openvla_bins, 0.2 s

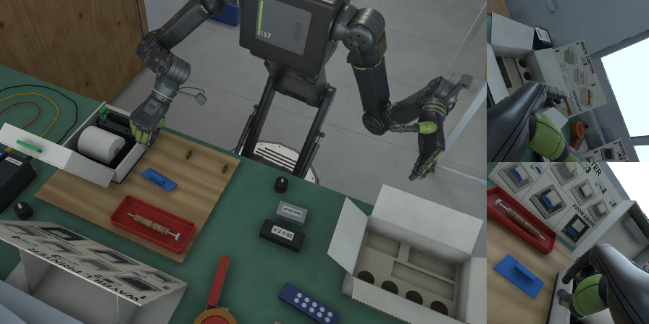R -268 -53 1135, -26 65 71, -47 56 -68, 2, tips 16 35 123, 16 59 124, 6 43 74, -10 40 65, -21 39 59. L 378 -26 923, -89 33 -32, -41 -89 22, 96, tips 15 12 123, 21 -106 124, 4 -106 125, -13 -107 122, -28 -104 102. Base. Camera 1004, 5 -61 -79

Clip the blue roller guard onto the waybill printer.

139 153 116 107 138 126 28 128 128 128 128 128 128 128 128 128 128 128 128 128 128 128 128 128 128 128 128 128 255 128 128 128 128 128 128 128 128 128 128 128 128 128 128 128 128 128 128
